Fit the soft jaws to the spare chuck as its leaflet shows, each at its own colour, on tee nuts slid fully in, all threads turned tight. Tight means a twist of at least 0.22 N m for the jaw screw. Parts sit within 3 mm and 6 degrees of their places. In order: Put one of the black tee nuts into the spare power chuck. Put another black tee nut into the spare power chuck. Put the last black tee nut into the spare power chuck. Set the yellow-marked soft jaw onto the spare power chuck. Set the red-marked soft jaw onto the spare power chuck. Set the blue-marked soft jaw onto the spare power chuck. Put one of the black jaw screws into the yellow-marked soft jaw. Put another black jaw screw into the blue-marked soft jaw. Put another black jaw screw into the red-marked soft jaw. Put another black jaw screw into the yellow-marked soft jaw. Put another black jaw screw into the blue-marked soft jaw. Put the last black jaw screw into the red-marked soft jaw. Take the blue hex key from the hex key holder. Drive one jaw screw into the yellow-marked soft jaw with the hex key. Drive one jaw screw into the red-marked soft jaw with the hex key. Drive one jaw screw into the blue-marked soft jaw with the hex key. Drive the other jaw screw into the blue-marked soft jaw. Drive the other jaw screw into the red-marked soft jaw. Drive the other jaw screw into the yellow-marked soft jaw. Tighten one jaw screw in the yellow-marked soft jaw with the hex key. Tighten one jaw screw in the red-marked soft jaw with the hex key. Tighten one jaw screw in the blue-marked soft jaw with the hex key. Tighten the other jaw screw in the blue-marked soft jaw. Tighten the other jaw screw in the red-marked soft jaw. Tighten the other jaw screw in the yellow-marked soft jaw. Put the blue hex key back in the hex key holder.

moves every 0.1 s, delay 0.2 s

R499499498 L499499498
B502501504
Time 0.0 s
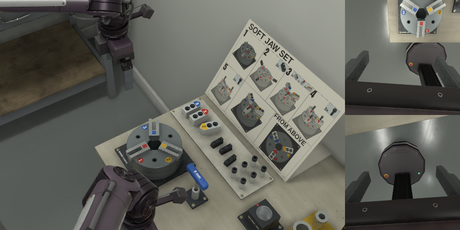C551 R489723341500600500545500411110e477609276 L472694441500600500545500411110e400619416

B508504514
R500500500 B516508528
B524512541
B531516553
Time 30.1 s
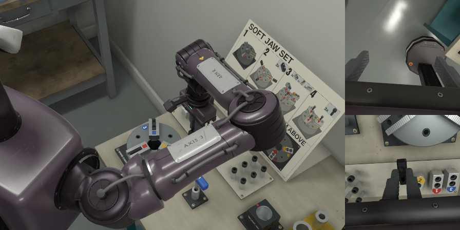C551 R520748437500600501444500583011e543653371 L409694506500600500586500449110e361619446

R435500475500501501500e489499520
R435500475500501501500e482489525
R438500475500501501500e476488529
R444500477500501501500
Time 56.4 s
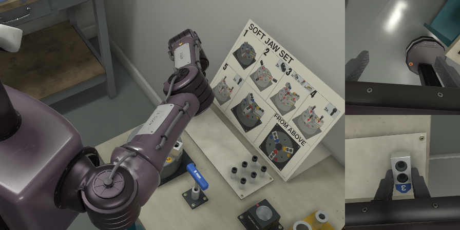C551 R523772478500600500446500584028e514675407 L409694506500600500586500449110e361619446

R498480495500504500500
R492470488500517501500
R484462480500532501500
R479459474500542500500
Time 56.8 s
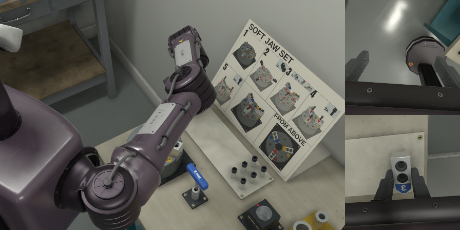C551 R523768478500600500449500586028e516672406 L409694506500600500586500449110e361619446

R475462471500548500500
R475472471500550500500
R476483473499549501500e511493488
R476493474499547501500e506488491
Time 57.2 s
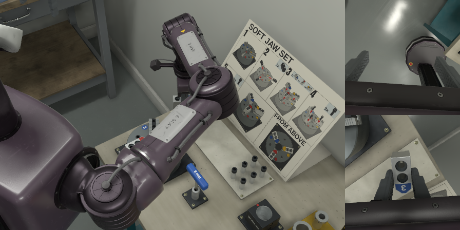C551 R514752468500600501506499600028e528665397 L409694506500600500586500449110e361619446

R476498474499547501500e504488493
R475500473500548501500e504491493
R476500472500549500500e503492494
R478500475500544500500e502495496
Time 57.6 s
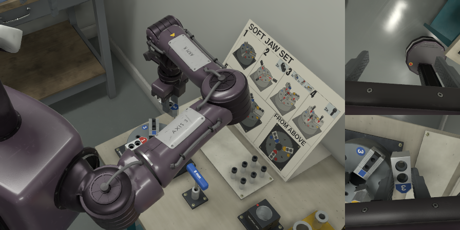C551 R503747457500600500572500570028e532661391 L409694506500600500586500449110e361619446

R483499481500534501500e499492498
R490500487499522501500e498491499
R496500494500510500500e498496501
Re499499501
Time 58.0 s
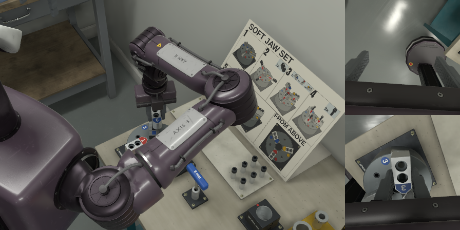C551 R493748447500600501599500512028e534657388 L409694506500600500586500449110e361619446

R500499499500500501500
hold
R500499498500500500500
R500501498
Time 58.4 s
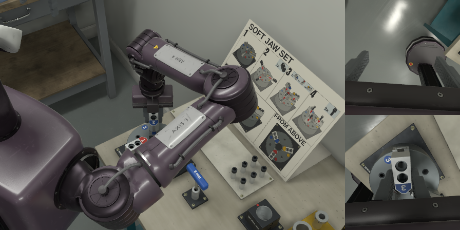C551 R492748446500600500600500504028e533656388 L409694506500600500586500449110e361619446

R500505498e498498502
R500507498e497498503
R500506498e497498503
R501504498e497497502
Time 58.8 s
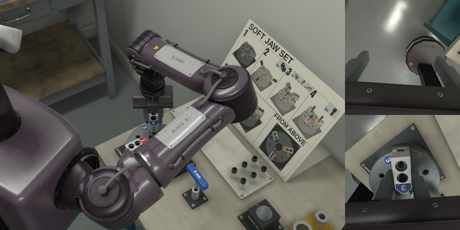C551 R492749446500600500600500503028e533655388 L409694506500600500586500449110e361619446

R500502499e498500502
hold
hold
hold
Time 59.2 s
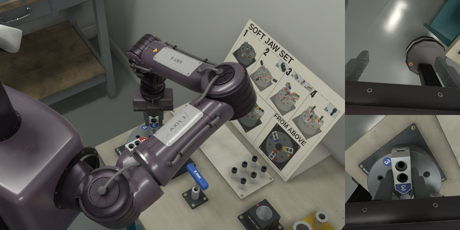C551 R492751446500600500600500504028e532654389 L409694506500600500586500449110e361619446

hold
hold
R501500499
hold
hold
hold
R500500499500500500510
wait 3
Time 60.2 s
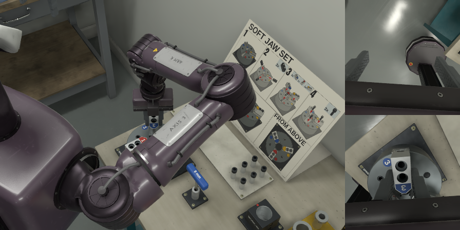C551 R492752446500600500600500503028e532655389 L409694506500600500586500449110e361619446

hold
hold
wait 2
R501492498500500500488
R501485498
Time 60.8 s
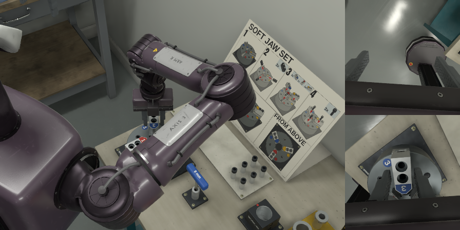C551 R492752446500600500600500504038e532655389 L409694506500600500586500449110e361619446

R500480498
R502479497500499500500e497483495
R513485493500497500500e500480489
R525494486500494500500e509489482
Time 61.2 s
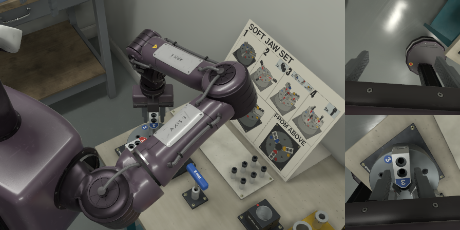C551 R492746446500600500600500504038e532652388 L409694506500600500586500449110e361619446

R539498478500490500500e518496472
R551500473500487500500e522498463
R556502470500486500500e524505459
R557505469500486500500e522509459
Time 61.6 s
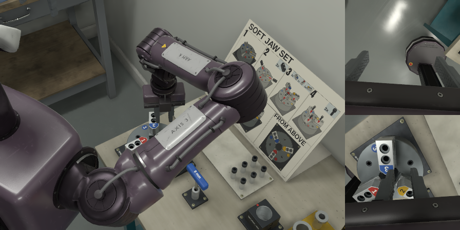C551 R503742440500600500599500513026e536646379 L409694506500600500586500449110e361619446

R557516469500486500500e517511463
R555527470500486500500e515517468
R553533472500486499500e515527471
R549534474500487499500e511527478
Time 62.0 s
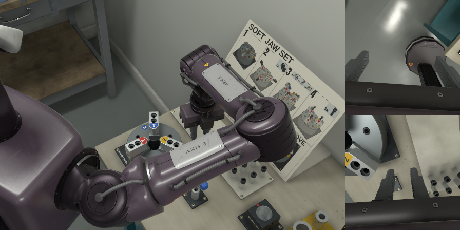C551 R528746427499600500594501534026e546649360 L410694506500600500586500449110e361619446

R536527480500490499500e507522485
R522517487500494499500e504516492
R509508493e502509497
hold
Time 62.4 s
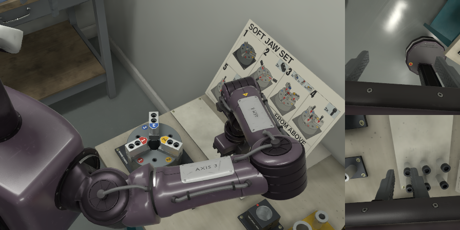C551 R549760417500600500586500551026e551660348 L410694506500600500586500449110e361619446

R499499500
hold
R499500500
R499504500
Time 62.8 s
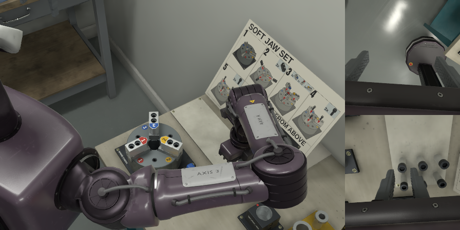C551 R552762415500600500585500553026e551663347 L409694506500600500586500449110e361619446

R499509500
R499510499
R499508499
R499505499e501509502
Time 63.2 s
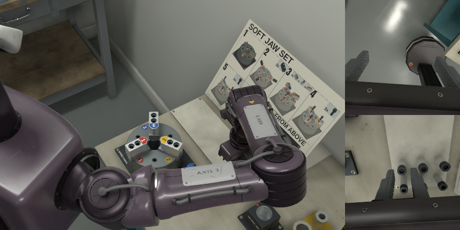C551 R552765415500600500585500553026e551663348 L410694506500600500586500449110e361619446

R499502499
hold
hold
R499500499500499500474
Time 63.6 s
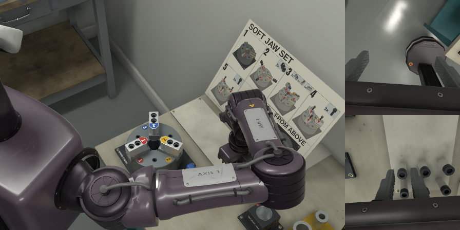C551 R552768415500600500585500553026e552666348 L410694506500600500586500449110e361619446

hold
hold
hold
hold
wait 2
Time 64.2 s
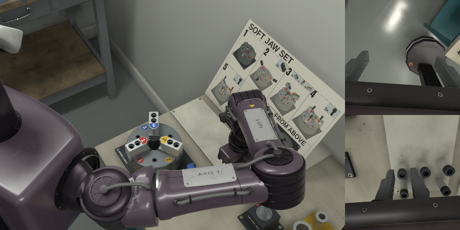C551 R552768415500600500585500553026e552666348 L410694506500600500586500449110e361619446

hold
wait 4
R499499500
hold
hold
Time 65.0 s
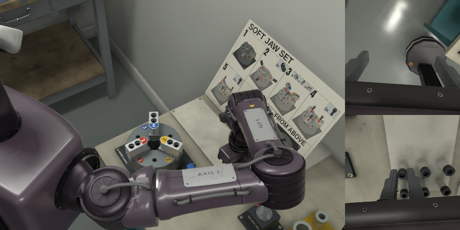C551 R552768415500600500585500553016e552666348 L410694506500600500586500449110e361619446

hold
R499488500
R499476500
R498463499
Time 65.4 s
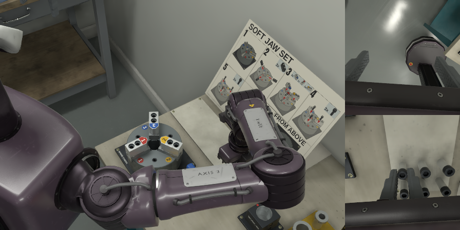C551 R552767415500600500585500553016e552666348 L410694506500600500586500449110e361619446

R496454500
R487450502500496500500e496479500
R475453505500492500500e494474505
R460465509499488500500e491470515
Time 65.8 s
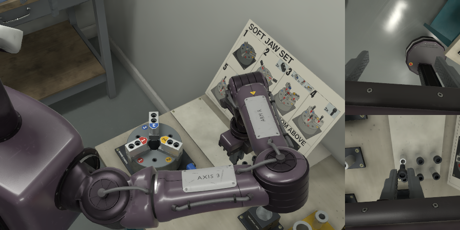C551 R550750416500600501584500554016e551662344 L410694506500600500586500449110e361619446

R448479511499484500500e490474523
R443490512500482500500e491483527
R442497513500482501500e491490531
R445500512500483501500e490492533
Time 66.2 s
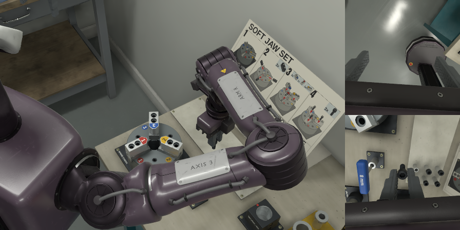C551 R532737420501600500571499570016e548650349 L409694506500600500586500449110e361619446

R450501511500484501500e488493533
R463501507500488501500
R476500504500492500500
R489499501
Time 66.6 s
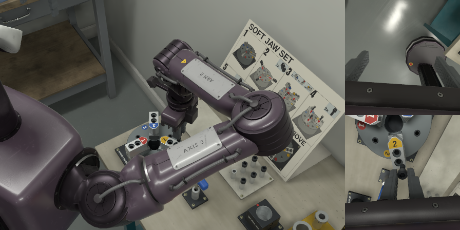C551 R509737426500600500551500586016e543646363 L409694506500600500586500449110e361619446

hold
hold
hold
hold
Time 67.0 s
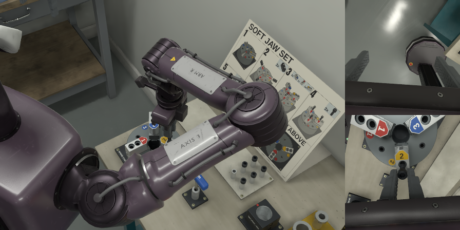C551 R504737427500600500547500588016e542645367 L409694506500600500586500449110e361619446

hold
hold
R501500499
hold
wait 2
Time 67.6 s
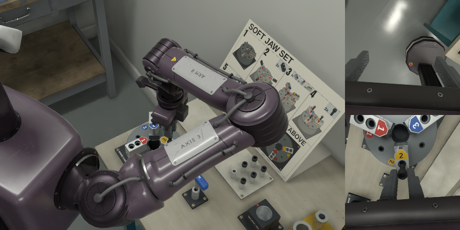C551 R505737427500600500547500588016e542645367 L409694506500600500586500449110e361619446

R499504498
R499509498
R500512499
R500512499501500500500
R500512499
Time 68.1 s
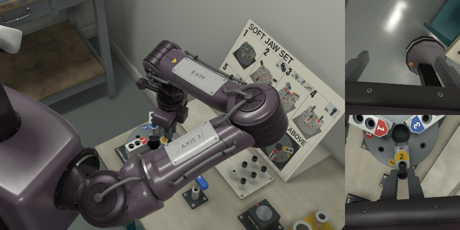C551 R504740426500600499547500588016e542646367 L409694506500600500586500449110e361620446

R500512499
R500510499
R500507499
R500504498
